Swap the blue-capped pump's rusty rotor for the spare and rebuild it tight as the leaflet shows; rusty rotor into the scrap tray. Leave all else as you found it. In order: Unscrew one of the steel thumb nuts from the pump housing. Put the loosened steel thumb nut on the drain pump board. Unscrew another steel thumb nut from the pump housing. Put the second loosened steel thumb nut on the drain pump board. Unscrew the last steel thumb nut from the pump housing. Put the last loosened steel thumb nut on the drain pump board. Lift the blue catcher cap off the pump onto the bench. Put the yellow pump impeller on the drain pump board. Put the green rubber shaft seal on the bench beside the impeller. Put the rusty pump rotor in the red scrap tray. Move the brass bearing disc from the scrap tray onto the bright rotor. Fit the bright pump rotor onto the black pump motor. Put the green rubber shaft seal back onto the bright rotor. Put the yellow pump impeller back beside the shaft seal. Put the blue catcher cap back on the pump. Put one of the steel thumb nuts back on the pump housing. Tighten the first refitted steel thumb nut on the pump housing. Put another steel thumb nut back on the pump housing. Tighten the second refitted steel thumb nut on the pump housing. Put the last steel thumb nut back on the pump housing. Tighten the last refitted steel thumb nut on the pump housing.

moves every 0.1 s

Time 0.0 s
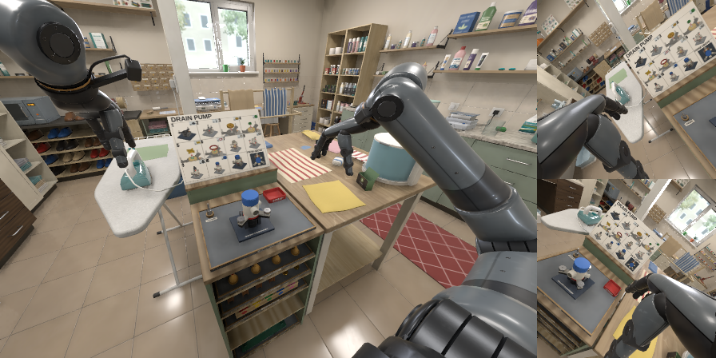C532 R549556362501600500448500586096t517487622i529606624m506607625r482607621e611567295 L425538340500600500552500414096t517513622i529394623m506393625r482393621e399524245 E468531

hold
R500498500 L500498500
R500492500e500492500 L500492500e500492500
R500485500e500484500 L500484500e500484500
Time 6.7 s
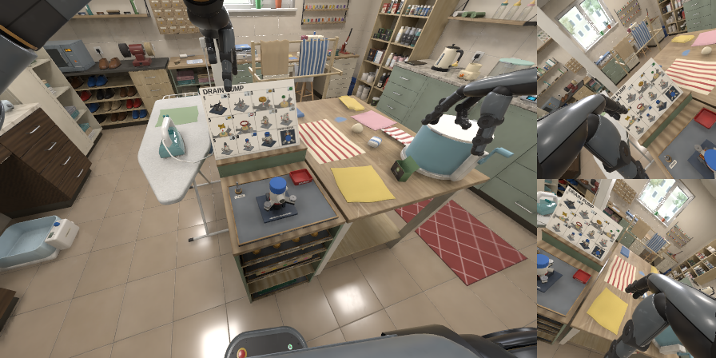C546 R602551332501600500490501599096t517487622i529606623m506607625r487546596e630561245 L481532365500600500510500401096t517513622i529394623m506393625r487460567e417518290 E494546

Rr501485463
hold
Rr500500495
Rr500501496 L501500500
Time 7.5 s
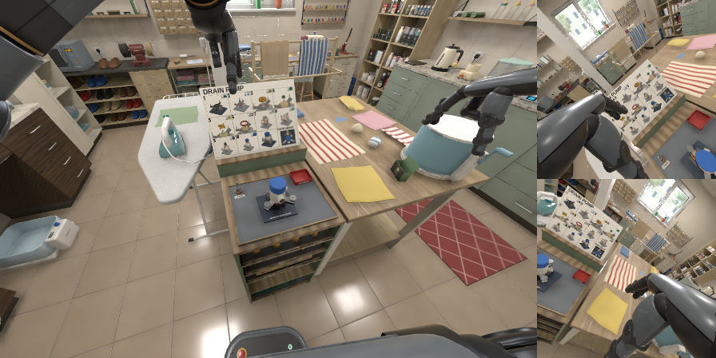C546 R602551332501600500490501599096t517487622i529606623m506607625r487540567e630561245 L485534364507600498508497400096t517513622i529394623m506393625r487460567e417519291 E494546

L520510496496503488500e498505501
L525511494494503485500e498507502
L530512491493503482500e497511503
L533511489491503478500e496513503
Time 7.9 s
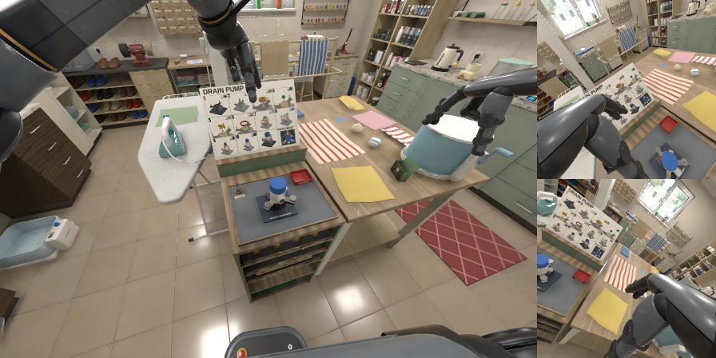C546 R602551332501600500490501599096t517487622i529606623m506607625r487540567e630561245 L498539360530595488502487401096t517513622i529394623m506393625r487460567e416522292 E494546

L535509488489502474500e495515503
L536505488487500472500e496516504
L536500487484498469500e496518504
L534494488481497467500e495520503
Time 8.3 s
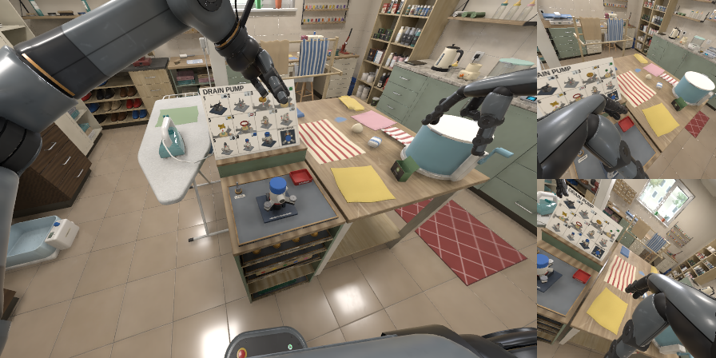C546 R602551332501600499490501599096t517487622i529606623m506607625r487540567e630561245 L514539354565569470492467406096t517513622i529394623m506393625r487460567e415529293 E494546

L531489492478494464500e495522503
L527483497474491462500e494523502
L519479504470489462500e494524501
L512478512467487461500e495525501
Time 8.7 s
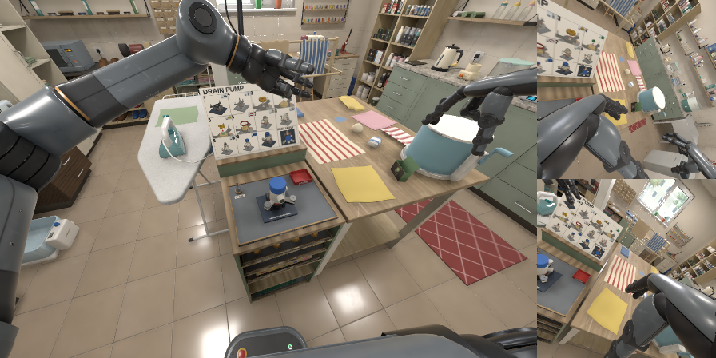C546 R602551332501600500490501599096t517487622i529606623m506607625r487540567e630561245 L526529354593510465478439424096t517513622i529394623m506393625r487460567e413538294 E494546

L508480519465485461500e497524501
L505485525462484463500e498524501
L504495529459483465500e500523502
R500500499 L504510532458481468500e502521502
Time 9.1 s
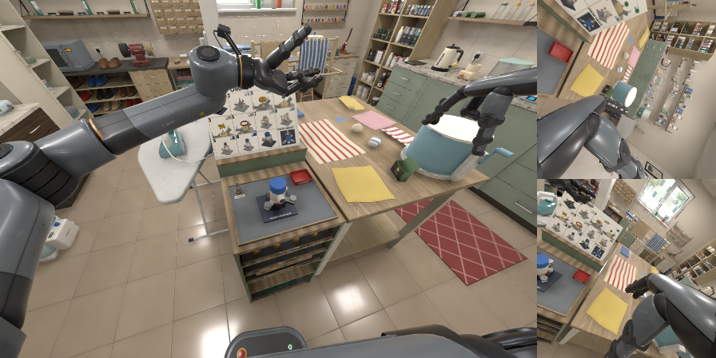C546 R602551332501600499490501599096t517487622i529606623m506607625r487540567e630561245 L528522366586449501454422458096t517513622i529394623m506393625r487460567e412547295 E494546

L503528534454479472500e503520501
L502548533451479477500e505519502
L500568528449478483500
L498588518446477488500
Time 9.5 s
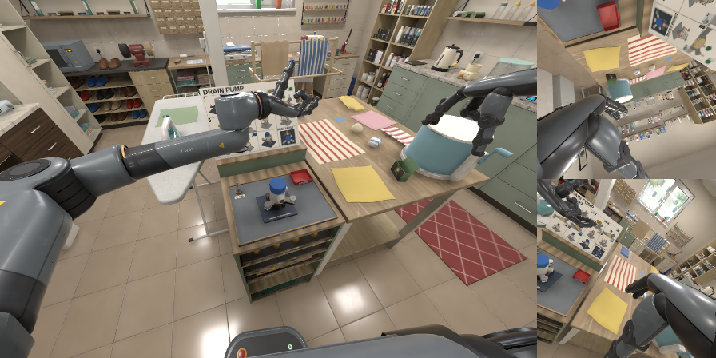C546 R602551332501600500490501599096t517487622i529606623m506607625r487540567e630561244 L528546382559452565437423500096t517513622i529394623m506393625r487460567e414556296 E494546

L493599507445476492500e504517500
L486598497447476495500e504516500
L476586493449476497500e501510499
L465566495452474495500e498504498
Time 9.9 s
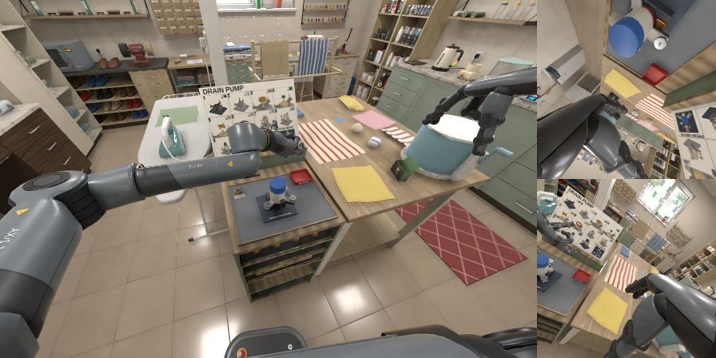C546 R602551332501600499490501599096t517487622i529606623m506607625r487540567e630561245 L518588383526514595425441530096t517513622i529394623m506393625r487460567e415562296 E494546

L456546499456472493500e495497498
L454527500460472491500e493495497
L456516497462472490500
L461510492465474489500
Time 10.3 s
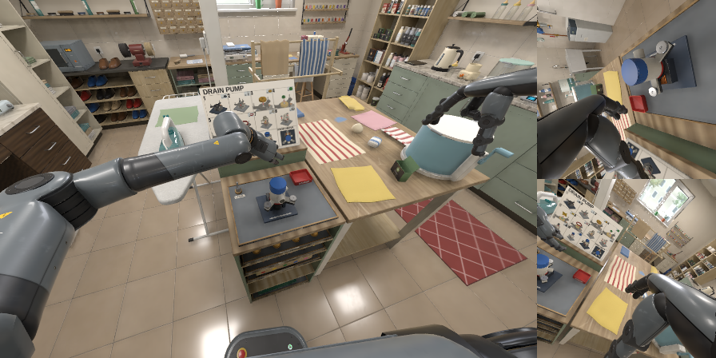C546 R602551332501600500490501599096t517487622i529606623m506607625r487540567e630561244 L498601381496566575407469522096t517513622i529394623m506393625r487460567e412562294 E494546

R500500500 L468505488468477490500
L473501485470480490500
L480497482472483490500
L484495481474486492500
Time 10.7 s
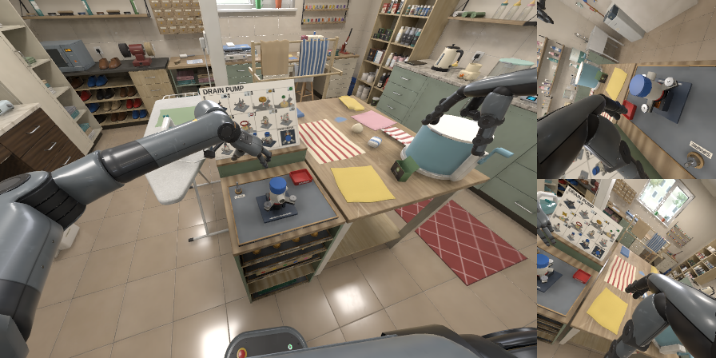C546 R602551332501600499490501599096t517487622i529606623m506607625r487540567e630561245 L488602372491592538401489503096t517513622i529394623m506393625r487460567e409560292 E494546

L488493482477489493500
L491491484481490493500
L493491485483492494500
L494491487486495496500
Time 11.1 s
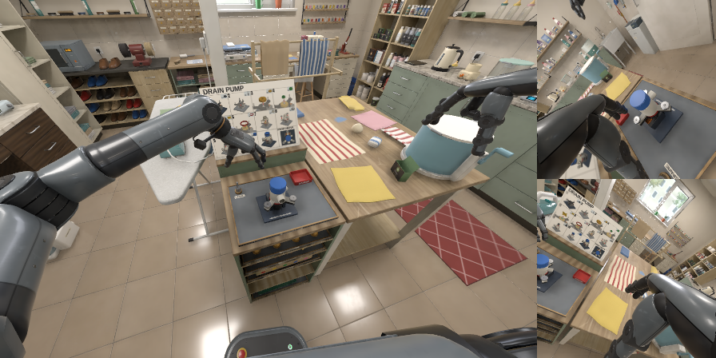C546 R602551332501600500490501599096t517487622i529606623m506607625r487540567e630561245 L484599364497600509400498492096t517513622i529394623m506393625r487460567e407559291 E494546

L496493490490496497500
L498495493493497497500
L499497496495499498500
hold
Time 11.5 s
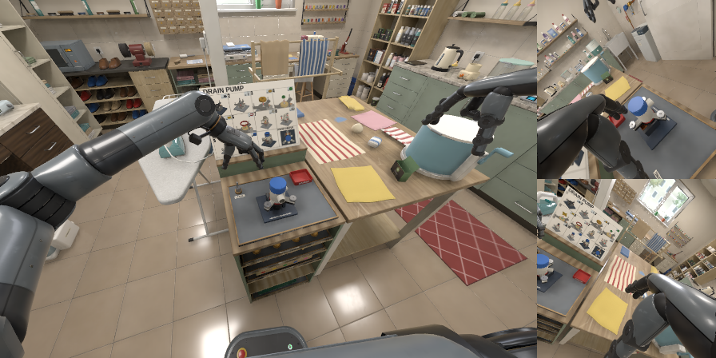C546 R602551332501600500490501599096t517487622i529606623m506607625r487540567e630561245 L483597361500600500401500489096t517513622i529394623m506393625r487460567e406559290 E494546

hold
hold
L502503506t500495501i500504501m500505500
L504508514500502500500t500490502i499510501m500511500
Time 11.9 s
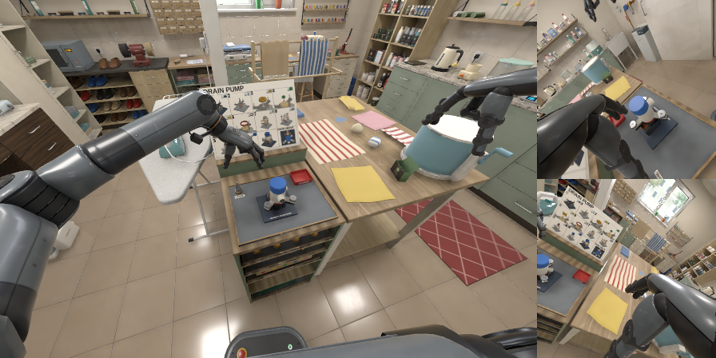C546 R602551332501600500490500599096t517487622i529606623m506607625r487540567e630561245 L484598363500600500401500489096t517511622i529396624m506396625r487460567e407559291 E494546

L508516527500505500500t500487502i499511501m500512500
L514524538500508500500t500488501i499512500m500512500
L524529534501509500500i499512500m500512500
L533531523501510501500i499512500m500512500
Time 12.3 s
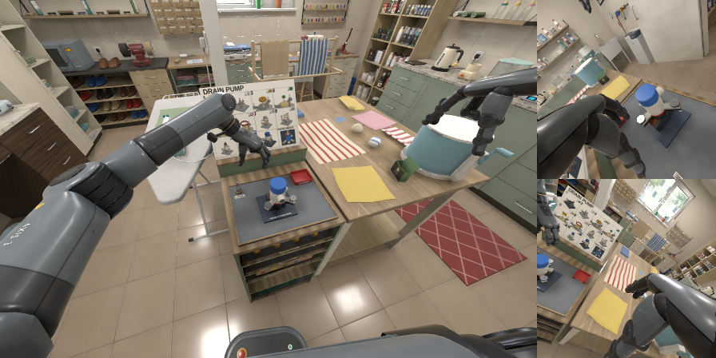C546 R602551332501600499490501599096t517487622i529606623m506607625r487540567e630561244 L492609376501600499400501501069t517497626i527412625m506411625r487460567e425561299 E494546

L539529506501509501500i499512500m500512500
L542526494501509500500t500498498i499512500m500512500
L531518492501506500500t500492499i500505500m500510500
L519510494501503500500t500490500i500505500m500505500
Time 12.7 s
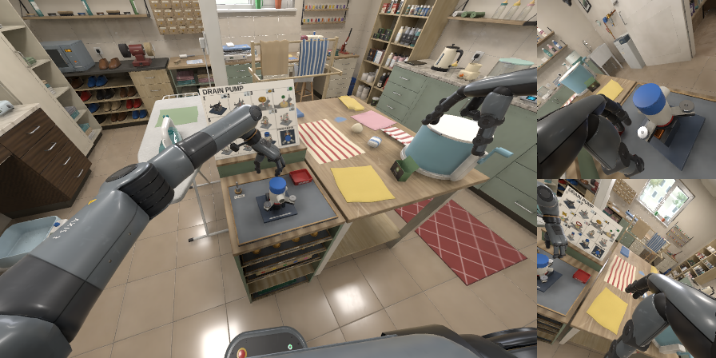C546 R602551332501600500490501599096t517487622i529606623m506607625r487540567e630561245 L506618375500600499401500512051t517492624i526424625m506425625r487460567e443564303 E494546

L508505498t500489500i500503500m500503500
Lt500494500i500501500m500501500
R499500500 Lt500488499i499507499m500507498r500500499
Lt500499500i500501500m500501500r500500501
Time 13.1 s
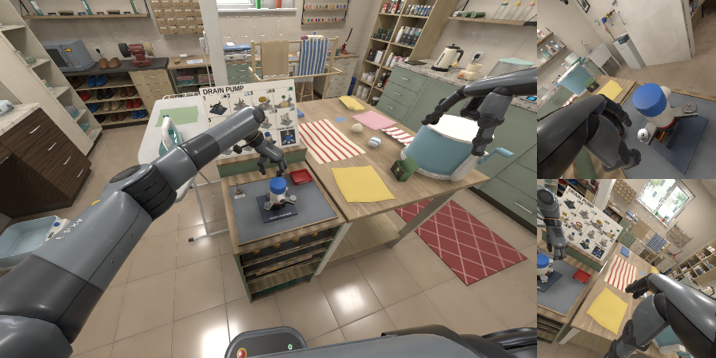C546 R602551332501600499490501599096t517487622i529606623m506607625r487540567e630561245 L508619375500600500401500513036t517481623i526428624m506429624r487460566e445565303 E494546

Lt500496500r500500501
Lm500497501r500500501
L500500500
hold
L501502498500501500500
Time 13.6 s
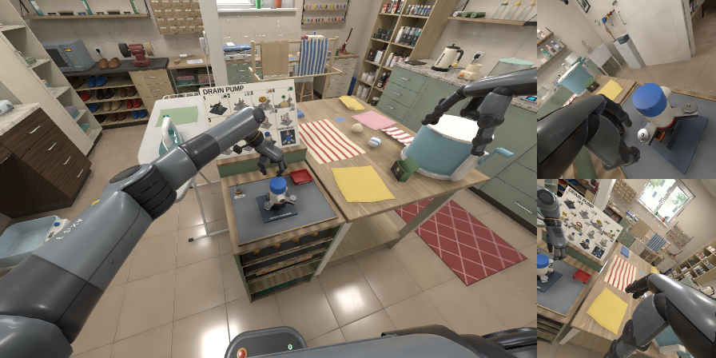C546 R602551332501600500490501599096t517487622i529606623m506607625r487540567e630561245 L508619375500600500401500513036t517480624i526427625m506427625r487460567e444565303 E494546

L502506494e494501499
L503511490t500497500i500502500m500501500r500500499
R500499499 L503515488t500489498i500506499m500505499r500500498
L503516490t500497500i500502500m500501500r500500499
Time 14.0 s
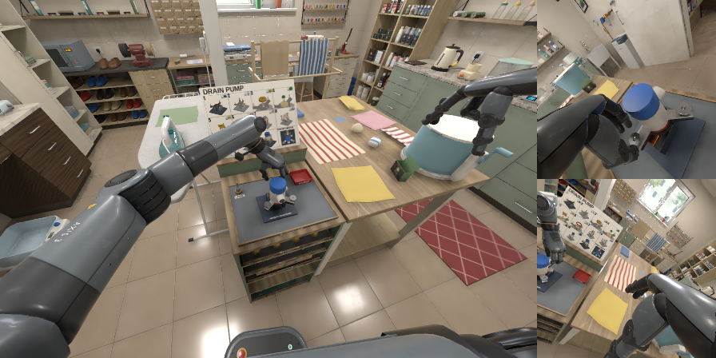C546 R602551332501600500490501599096t517487622i529606623m506607625r487540567e630561245 L509625371500600500401500513028t517474623i526431624m506430624r487460566e441567302 E494546

R500500500 L501514495t501488498i500506499m500506499r500500498
L501511499t500504501i500499501m500500501r500500501
L500507500i500499500
L501505500
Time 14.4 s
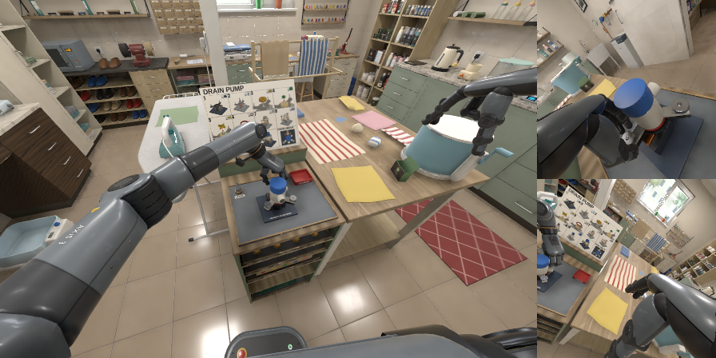C546 R602551332501600500490501599096t517487622i529606623m506607625r487540567e630561245 L509629370500600500401500513028t517476624i526431625m506431625r487460567e441570301 E494546

Lt499503500m500499500
Lt500501500
hold
Lt500494500i500504500m500505500
hold
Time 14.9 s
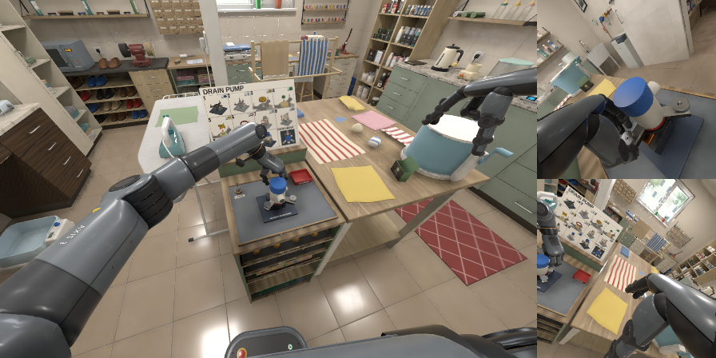C546 R602551332501600500490501599096t517487622i529606623m506607625r487540567e630561245 L509629370500600500401500513026t517475624i525432624m506432625r487460567e441570301 E494546

Li500504500m500505500
Lt500501500i500504500m500505500
Lt500501500i500504500m500504500
Lt500499500i500502500m500501500
Lt501490498i500502499m500503498r500500499
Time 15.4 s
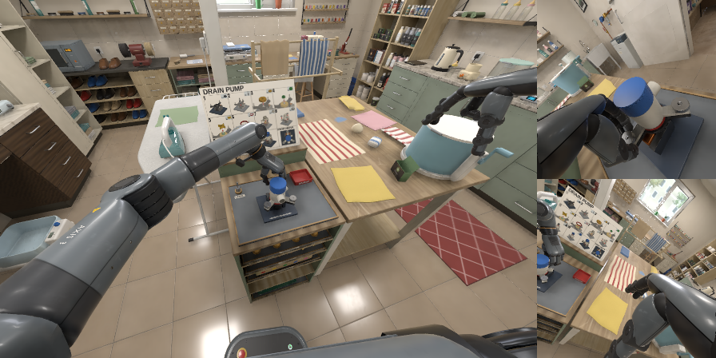C546 R602551332501600500490501599096t517487622i529606623m506607625r487540567e630561245 L509629370500600500401500513021t517475624i525437624m506438625r487460567e441570301 E494546

Lt502480495i500506498m500507497r500500497
Lt502474492i499509497m500510496
Lt502474490i499511496m500511495r500500497
Li499512496r500500497
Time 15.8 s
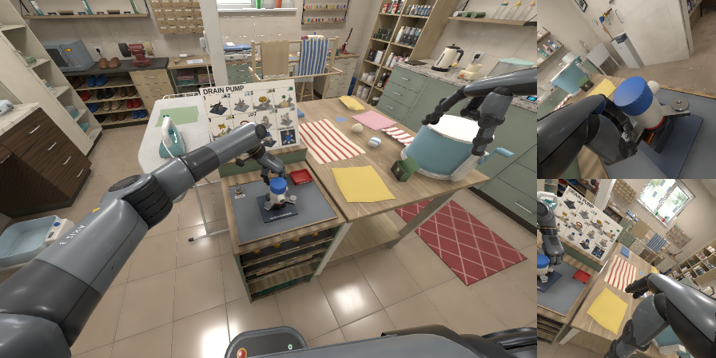C546 R602551332501600499490501599096t517487622i529606623m506607625r487540567e630561245 L509629370500600500401500513015t517470623i525437624m506439624r487460563e441570301 E494546

Lr500500497
Lr500500497
Lr500500497
hold
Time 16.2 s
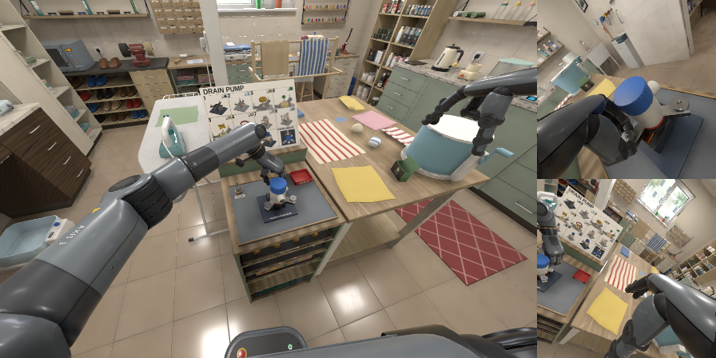C546 R602551332501600499490501599096t517487622i529606623m506607625r487540567e630561245 L509629370500600500401500513015t517470623i525437624m506439624r487460560e441570301 E494546

Lr500499497
hold
L501499500500490501500
L500499500500471501500t503475491r500499499
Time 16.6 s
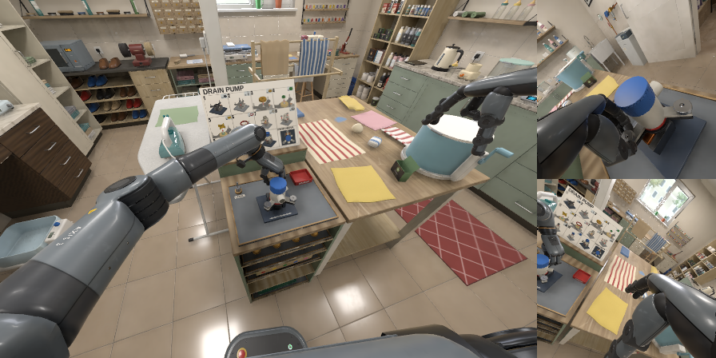C546 R602551332501600499490501599096t517487622i529606623m506607625r487540567e630561244 L509629370499600499400499501015t517470623i525438624m506440624r487459557e439570301 E494546

L499499500501458500500e454500490
L499500499501456500500e463502489
L500500498500457500500e478519486
L500500499500467499500e490526487
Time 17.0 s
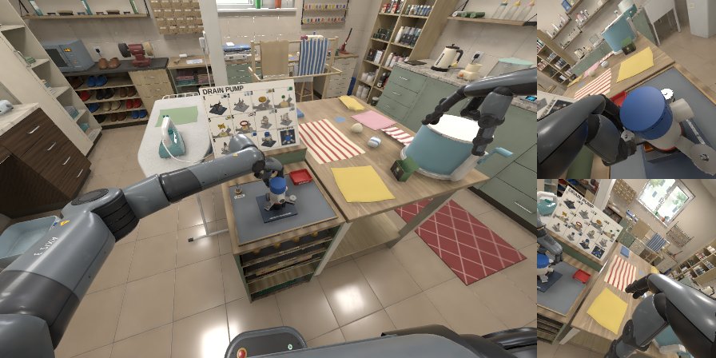C546 R602551332501600499490501599096t517487622i529606623m506607625r487540567e630561244 L509629370500600499419499442015t516469623i525438624m506438624r487458557e424574296 E494546

R499500500 L500499499501483499500
Lm500513494r500499500
hold
hold
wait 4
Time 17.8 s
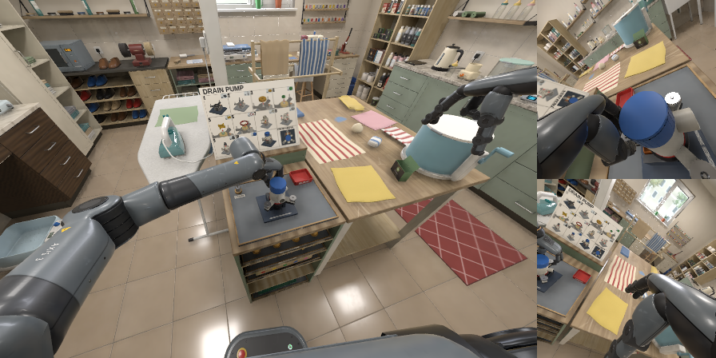C546 R602551332501600499490501599096t517487622i529606623m506607625r487540567e630561245 L509629370500600500424500435015t516469623i525438624m506437624r486457557e423578294 E494546

Lt503488497i500506498m500507497
R500499499 Lt500501500i500501500m500501500
R501499499 L500499499i500499500m500499500
Lt500501500i500498500m500498500
Lt500501500i500498500m500497500
Lt500502500i500498500m500497500
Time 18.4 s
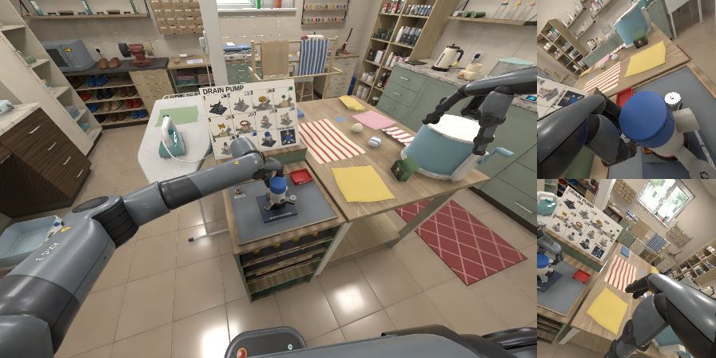C546 R602550332501600500490501599096t517487622i529606623m506607625r487540567e630561245 L509629370500600500424500435021t515472623i525435624m506434625r486457557e423578294 E494546

Lt501505500i501494500m500494500r500501504
Lm500494500r500501505
Li500497500m500497500r500501505
Lr500501505
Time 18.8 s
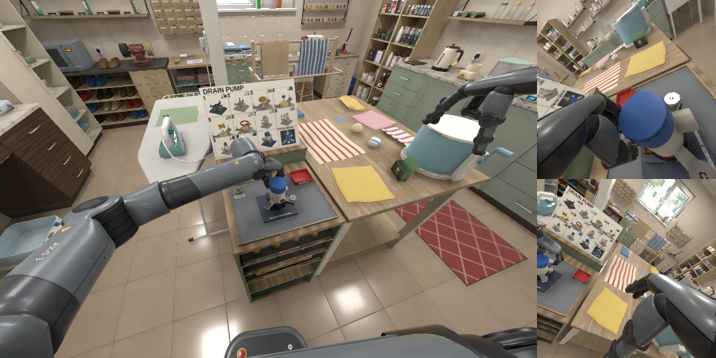C546 R602550332501600500490501599096t517487622i529606623m506607625r487540567e630561245 L509629370500600500424500435030t516476623i526430624m506429625r487458562e423578294 E494546

L497500505500509500500r500501505
L493500514500523501500r500501504
L491499521499533500500
L500499517499529499500
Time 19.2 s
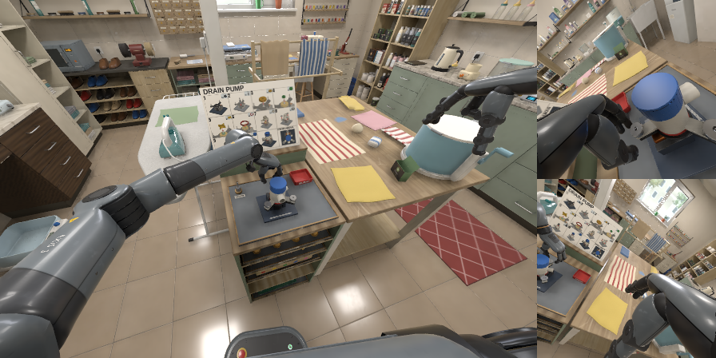C546 R602550332501600500490500599096t517487622i529606623m506607625r487540567e630561245 L506629376500600499406500465030t516476623i526430624m506430625r487459566e429574298 E494546

L515499507500515499500
L518498496
L507498486
L500500480
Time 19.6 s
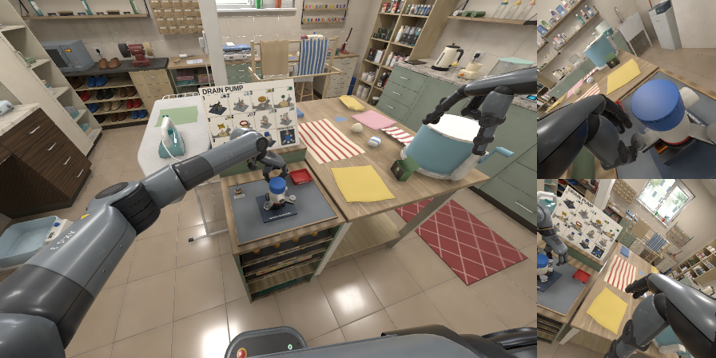C546 R602551332500600499490501599096t517487622i529606623m506607625r487540567e630561245 L511628374500600500404500472031t513477623i526430624m506430625r487459566e434573299 E494546

R497499500 L503501477t503500501
L500500480
R502500499 L487500485t505495500
L481500496t502497500
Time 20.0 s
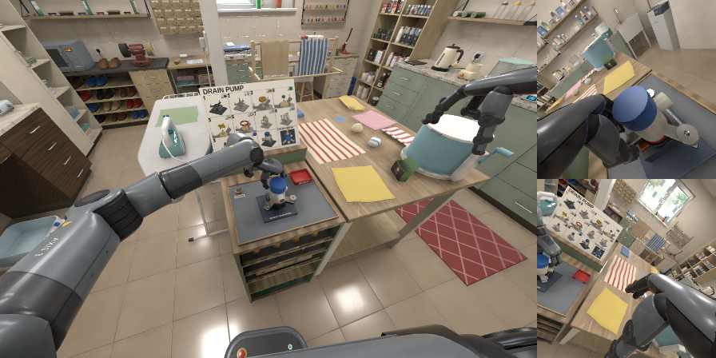C546 R602550332500600500490501599096t517487622i529606623m506607625r487540567e630561245 L508628367500600500404500472031t518477624i526431624m506428625r487459566e425575296 E494546

L488500509t500499500
R498500500 L492501517m500504499
L491501519m500506499
R499500501 L487500516i500501500m500505499
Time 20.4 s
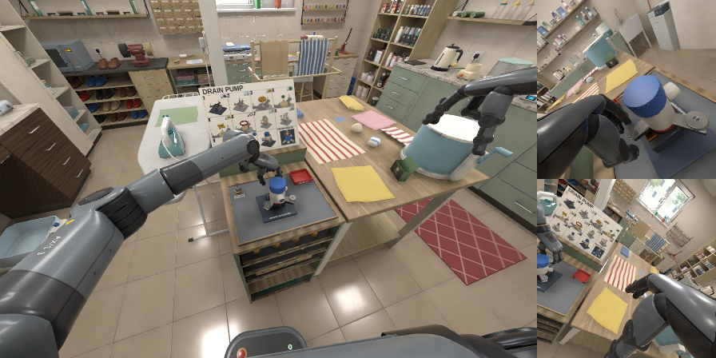C546 R602550332501600500490500599096t517487622i529606623m506607625r487540567e630561245 L505628373500600500404500472032t517476624i526425625m506430625r487459566e427574297 E494546

L484501511i500505500m500501500
L496501508i499508499
L521500508i499510499m500499500
L531499501i499508499m500499500
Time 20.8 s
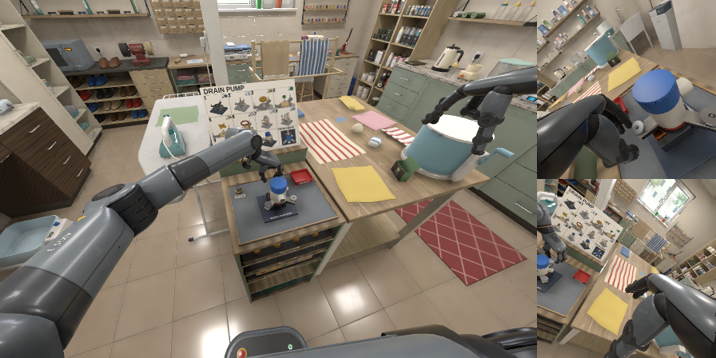C546 R602550332501600500490501599096t517487622i529606623m506607625r487540567e631561245 L509628376501600499404500472029t517476624i525432625m506431625r487459566e434573299 E494546

L518500490i500501500e500499499
R503501499 L507500482i500498500e485501496
L505500478
L499499479i500498500
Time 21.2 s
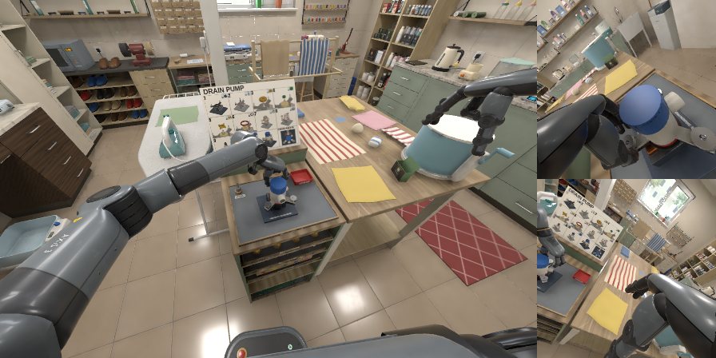C546 R603551332501600499490501599096t517487622i529606623m506607625r487540567e631561244 L512629369500600500404500472033t515480624i526431624m506430625r487459566e431574298 E494546

L486499485t504495499
L481500497t501498499
L488501509
L492502517
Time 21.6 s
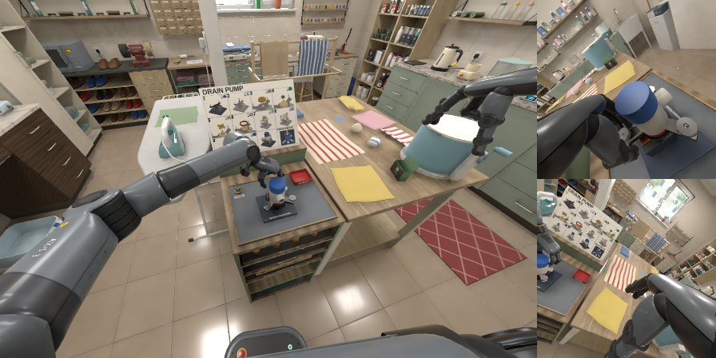C546 R602551332500600500490500599096t517487622i529606623m506607625r487540567e630561245 L506628369500600500404500472032t517476623i526430625m506426625r487459566e425575296 E494546

R498499501 L492501519m500506498
R498499501 L488500516m500505499
L483500511m500501500
R498500500 L496500508i499508499
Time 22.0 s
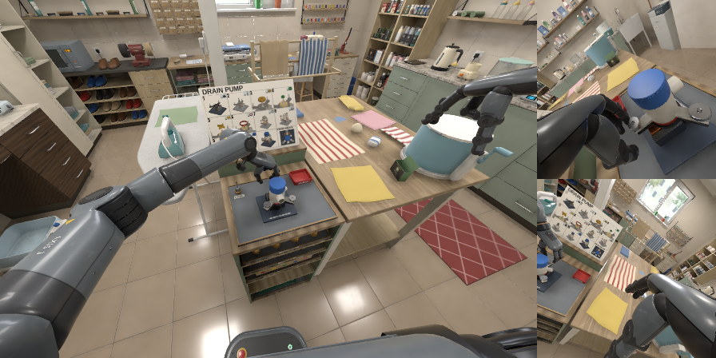C546 R602551332500600499490501599096t517487622i529606623m506607625r487540567e630561245 L502629375500600500404500472032t517476623i526423625m506431624r487459566e427574297 E494546

L521501508i499510499
L531500501i499508499m500499500
L518499490i500501500e501499501
R503500499 L507499482i500498500e484500496
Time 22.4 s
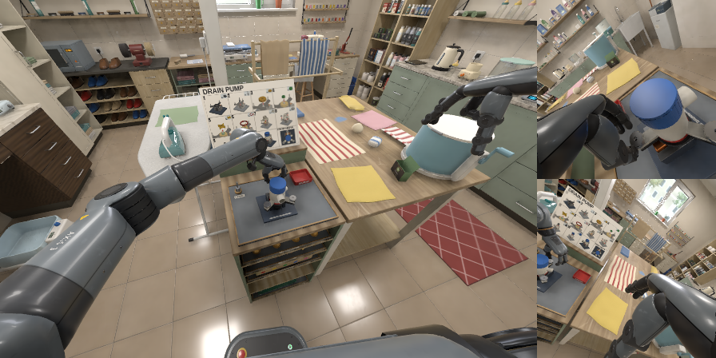C546 R602551332500600499490501599096t517487622i529606623m506607625r487540567e630561245 L510628374499600500404499472030t515478623i525433624m506430624r487459566e433573299 E494546

L505500478
L500500480t503497500
L486499486t503495500
L481500497t501498500
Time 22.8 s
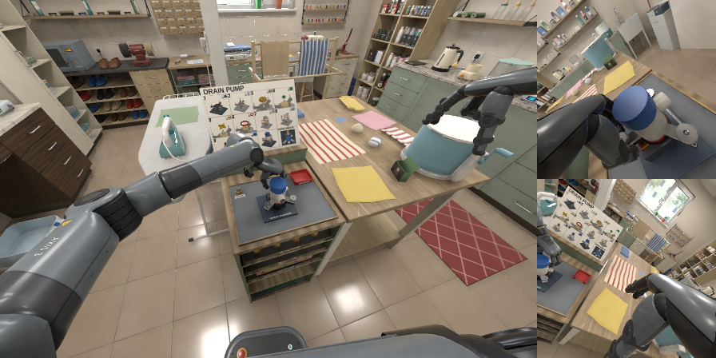C546 R602550332501600500490500599096t517487622i529606623m506607625r487540567e630561245 L508628367500600500404500472031t517476623i526430624m506427625r487459566e425574297 E494546

L488501509
L492501517m500504499
L492501518m500506499
R498500501 L488500516m500505499
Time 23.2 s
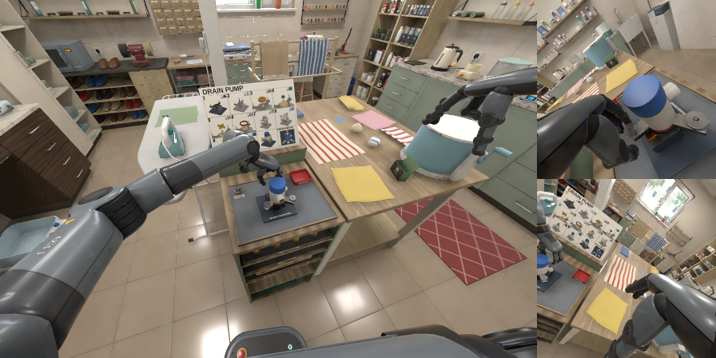C546 R602551332501600500490501599096t517487622i529606623m506607625r487540567e630561245 L505629373500600500404500472032t517476623i526425625m506430624r487459566e427574297 E494546

L484500511m500501500
L490501508i499508499
L504501509i499510499
L513500507i499509499m500499500
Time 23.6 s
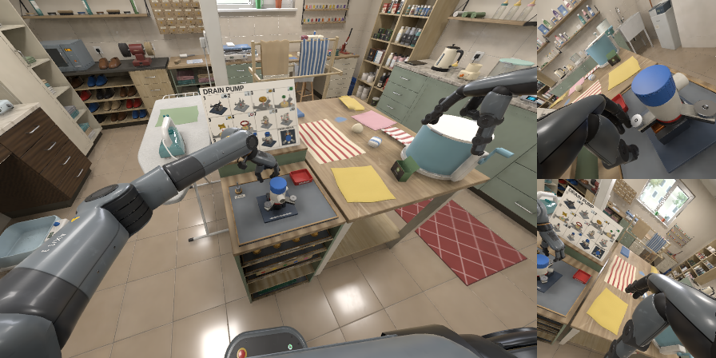C546 R602550332501600499490501599096t517487622i529606623m506607625r487540567e631561245 L505629377500600500404500472029t517476623i526431624m506431624r487459566e431573298 E494546

R501500499 L510499503i500503499
R502500499 L505499501i500498500
R501500499
hold
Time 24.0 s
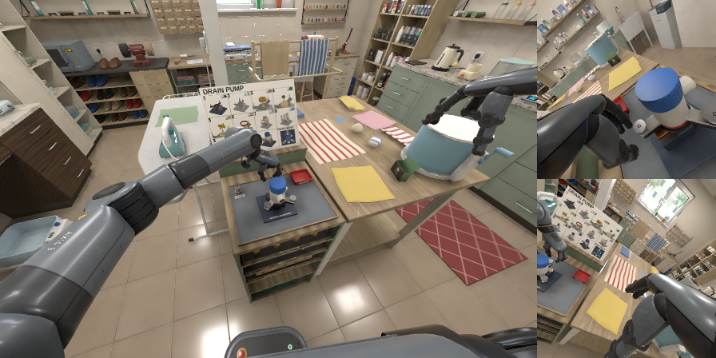C546 R602551332501600500490501599096t517487622i529606623m506607625r487540567e630561245 L506628377500600500404500472029t517476623i526431624m506430624r487459566e433573299 E494546

hold
L500500499
hold
hold
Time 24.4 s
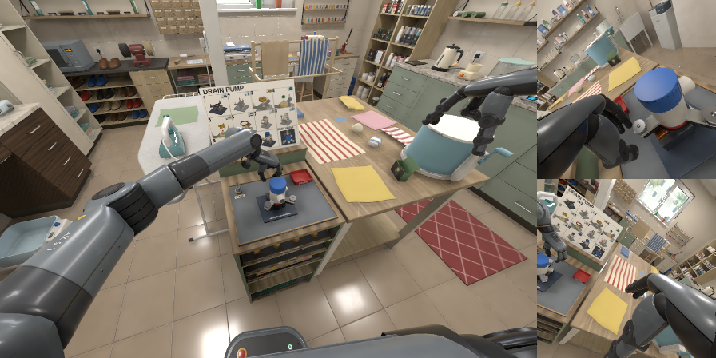C546 R602551332501600500490501599096t517487622i529606623m506607625r487540567e630561245 L506629377500600500404500472029t517476623i526430624m506430624r487459566e433573299 E494546

hold
hold
L499501501
hold
hold
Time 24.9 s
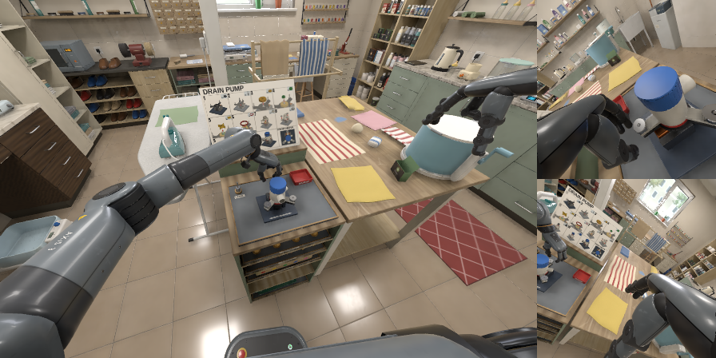C546 R602551332501600499490501599096t517487622i529606623m506607625r487540567e630561245 L506629377500600500404500472029t517476623i526430624m506430624r487459566e433573299 E494546

hold
R499500500 L511499500
L520498499
L515499491
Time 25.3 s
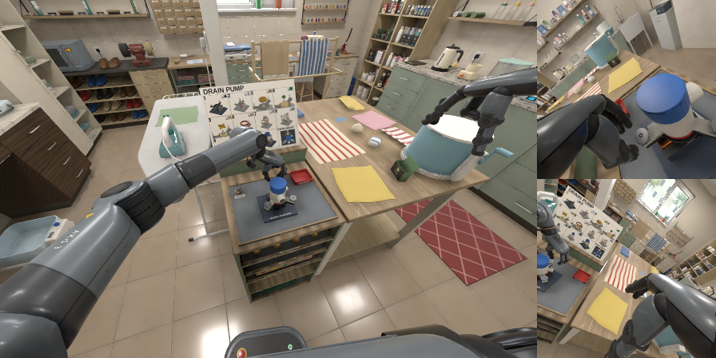C546 R602551332501600499490501599096t517487622i529606623m506607625r487540567e630561245 L511628377500600500404500472029t517476623i526430624m506430624r487459566e437573300 E494546

L503500484
L501501479e480502495
L503500477
L494500481t504497500
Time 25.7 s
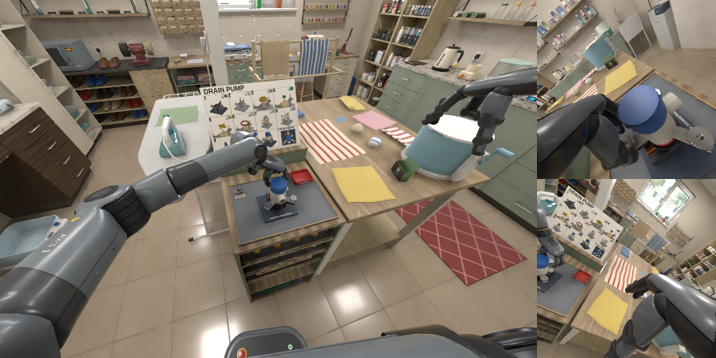C546 R602550332501600499490501599096t517487622i529606623m506607625r487540567e631561245 L512628369500600500404500472032t516478624i526430624m506430624r487459566e430574298 E494546

L482500490t503496500
R502500500 L483500504t501499500
L491501514t499500500
L492501519m500506499
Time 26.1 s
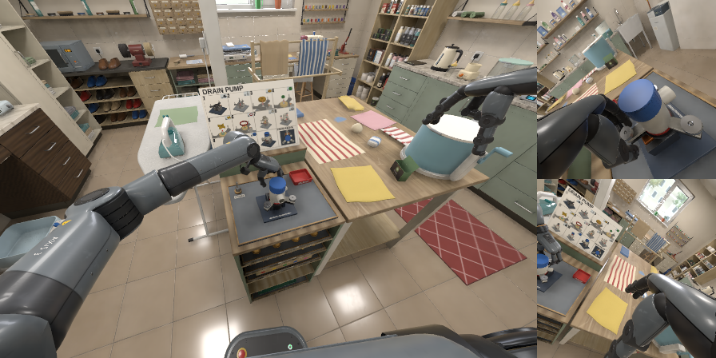C546 R602550332501600500490500599096t517487622i529606623m506607625r487540567e630561245 L506628371500600500404500472032t517476623i526428625m506428625r487459566e426574297 E494546

R498500501 L490500518m500505499
L485500513m500501500
L486500508i499506499
L508501507i499507499
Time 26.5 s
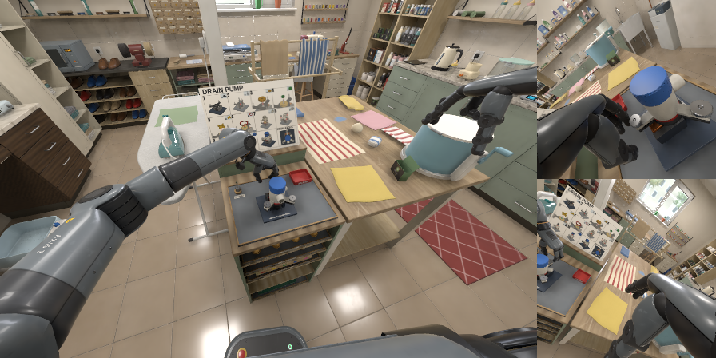C546 R602551332501600499490501599096t517487622i529606623m506607625r487540567e630561245 L502628376500600500404500472031t516476623i526427625m506431624r487459566e428573297 E494546

L531500506i499508499
L528499496i500503500
R504501499 L511500486i500499500e490499498
L503501480e481501495
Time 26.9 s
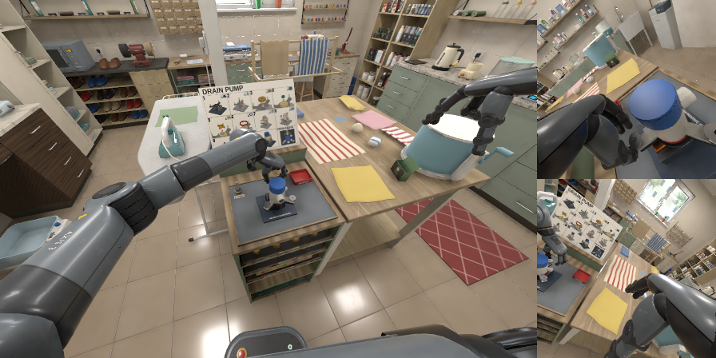C546 R602551332500600499490501599096t517487622i529606623m506607625r487540567e629561244 L510629373499600500404499472031t514479624i525432624m506430624r487459566e432573299 E494546

L503499478t502499500
R498499499 L493499482t504496500
L482500490t504495500
L484500503t501498500
